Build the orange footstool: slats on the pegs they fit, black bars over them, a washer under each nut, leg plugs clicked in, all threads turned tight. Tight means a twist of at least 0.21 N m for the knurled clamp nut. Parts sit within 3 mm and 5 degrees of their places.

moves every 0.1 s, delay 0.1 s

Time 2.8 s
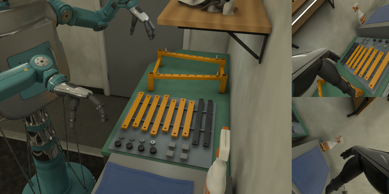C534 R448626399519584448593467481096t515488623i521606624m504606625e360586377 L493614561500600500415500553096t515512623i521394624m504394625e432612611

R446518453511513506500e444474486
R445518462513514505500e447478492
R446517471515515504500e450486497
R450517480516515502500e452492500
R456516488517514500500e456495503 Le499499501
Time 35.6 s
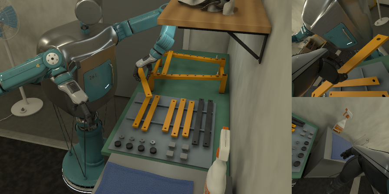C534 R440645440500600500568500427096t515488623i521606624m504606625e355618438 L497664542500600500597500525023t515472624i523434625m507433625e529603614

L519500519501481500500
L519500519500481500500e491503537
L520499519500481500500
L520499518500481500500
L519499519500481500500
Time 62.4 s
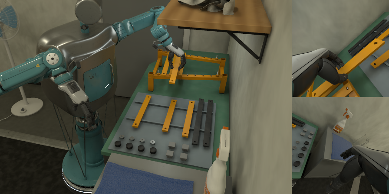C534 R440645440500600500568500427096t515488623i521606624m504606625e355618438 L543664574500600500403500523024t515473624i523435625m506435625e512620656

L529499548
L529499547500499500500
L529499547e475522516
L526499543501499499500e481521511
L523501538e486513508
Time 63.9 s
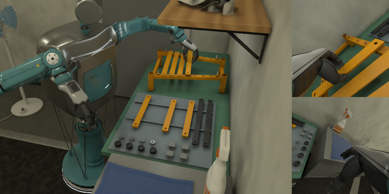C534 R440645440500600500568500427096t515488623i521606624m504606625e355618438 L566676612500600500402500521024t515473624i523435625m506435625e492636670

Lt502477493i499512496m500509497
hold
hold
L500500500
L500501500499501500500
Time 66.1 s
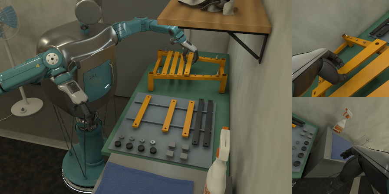C534 R439645440500600500568500427096t515488623i521606624m504606625e355618438 L566677612500600497402501522023t515473624i524436625m507435625e491637671

L497501501
L496501501
L498501500
L500500500500499500500
L501500500
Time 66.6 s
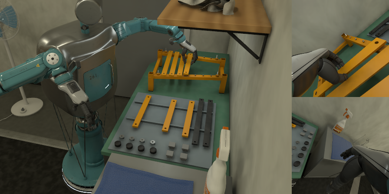C534 R440645440500600500568500427096t515488623i521606624m504606625e355618438 L565678612500600496402501522024t515473624i524435625m507435625e490637671

L502500500500499500500
L502500499500498500500
hold
L501500499500499500500
L502500500
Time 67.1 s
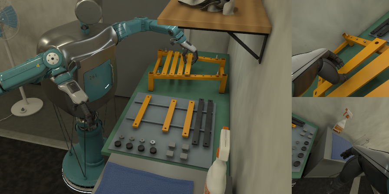C534 R440645440500600500568500427096t515488623i521606624m504606625e355618438 L566678612500600497402500520024t515473624i524435625m507435625e491637671

L502500500500499500500
L501501500
L500503500
L499504500
hold
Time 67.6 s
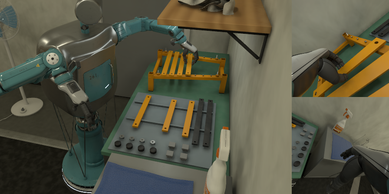C534 R439645440500600500568500427096t515488623i521606624m504606625e355618438 L566678612500600496402501518023t515473624i524435625m507435625e492637671

hold
L500501500
L499499500
L499499500
L499499500
L499499500500501500500
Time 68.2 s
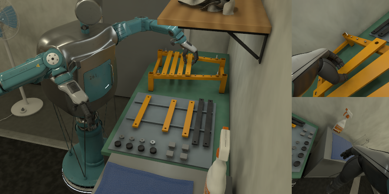C534 R440645440500600500568500427096t515488623i521606624m504606625e355618438 L566678612500600497402500518024t515473624i524435625m507435625e491637671

L499500500
L500502500
L501503500t504477493i498512496m499510496e500505499
L501503500e501503499
hold
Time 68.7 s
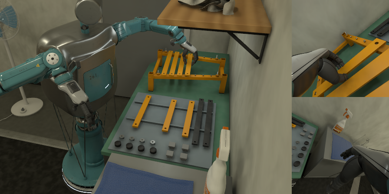C534 R440644440500600500568500427096t515488623i521606624m504606625e355618438 L566679612500600497402500519024t515473624i524435625m507435625e491638671

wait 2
Lt503482495i498509497m500507497
Lt501494499i499503499m500503499
Lt500501500i500499500m500499500
Lt500501500m500499500
Lt500502500i500498500m500498500
Lt500502500i500498500m500498500
Lt500503500i500497500m500497500
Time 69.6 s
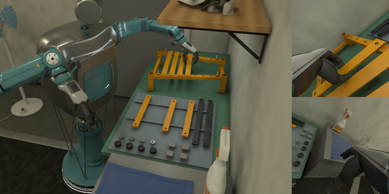C534 R440645440500600500568500427096t515488623i521606624m504606625e355618438 L566679612500600497402500519029t515476624i524433625m507432625e491637671

hold
Lt501503500
hold
Lt501503500
hold
L499499500t500504500
L499493500
L499487500t500505500
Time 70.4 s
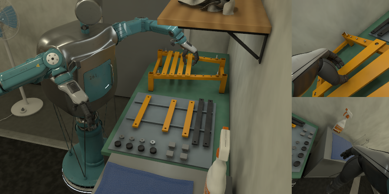C534 R440645440500600500568500427096t515488623i521606624m504606625e355618438 L566678612500600497402500519033t516478624i524430625m507430625e491637671

L499478497t500503500
L499472492t500499500i500499500m500499500
L498477480t500497500
L496485468500501500500i500499500
L494492457
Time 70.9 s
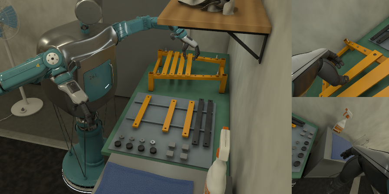C534 R439645440500600500568500427096t515488623i521606624m504606625e355618438 L565667604500600497402500520035t516479624i524429625m507429625e497632668

L494497451500501500500
L493499448500501500500
L493498447e533473470
L493498446501501500500e532470463
L493499446t499499500e531471457
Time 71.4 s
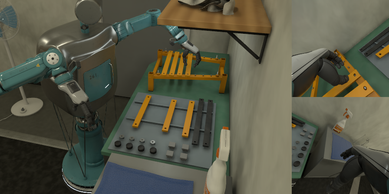C534 R440644440500600500568500427096t515488623i521606624m504606625e355618438 L562666576500600498402500521034t516478624i524429625m507429625e515618653

L493502447502501500500e528474454
L493505447502502500500e525480451
L493511448e521484449
L493516450500501499500
L493520450
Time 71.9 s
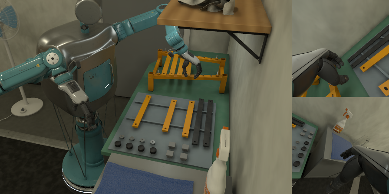C534 R439645440500600500568500427096t515488623i521606624m504606625e355618438 L558670548500600501403500523033t515477624i524429625m507429625e528608626

L494520450499501500500
L494520451499502500500
L493520452e504505450
L493520452
L494520454
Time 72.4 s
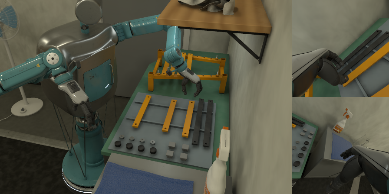C534 R440645440500600500568500427096t515488623i521606624m504606625e355618438 L554681521500600501403500525033t515477624i524429625m507429625e532611598

L495522462499501500500
L496524472
L498523484
L499521493
L500516498e499506495
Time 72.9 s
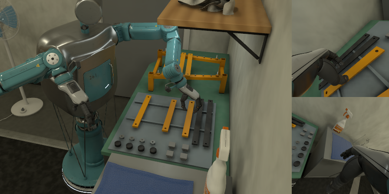C534 R439645440500600500568500427096t515488623i521606624m504606625e355618438 L553693508500600500403500526033t515477624i524429625m507429625e531620584

L501510500
L500505501
L500504501
hold
hold
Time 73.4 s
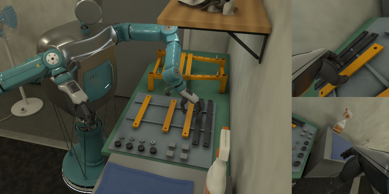C534 R440645440500600500568500427096t515488623i521606624m504606625e355618438 L553697508500600500403500526033t515477624i524429625m507429625e530621583

hold
L500506500
L500512500500501500500
L500512500
L500509500
L500506500
